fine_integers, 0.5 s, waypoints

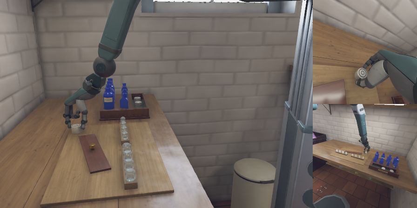R 664 104 836, -4 16 -99, 99 -9 -5, 25, tips 15 19 125, 15 75 126, 6 43 74. Camera 145 840 1159, 28 -92 -28, -96 -29 0
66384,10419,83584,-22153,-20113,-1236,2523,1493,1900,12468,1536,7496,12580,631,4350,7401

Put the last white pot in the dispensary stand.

66390,10410,83602,-22176,-20111,-1227,187,1533,3004,12300,1520,6400,12436,632,4349,7100
